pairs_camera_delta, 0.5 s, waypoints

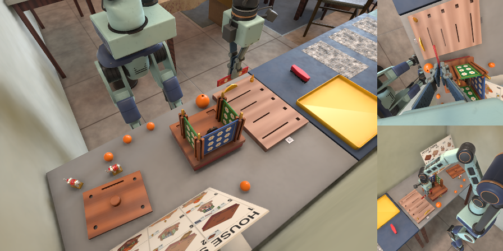R 146 -174 671, 4 58 81, 52 68 -52, 3. Base. Camera 629, -4 -58 -81

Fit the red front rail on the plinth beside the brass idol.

position x=-102 y=+77 z=-81 rotation rx=+0.5 ry=+1.0 rz=+2.3 grip=-3
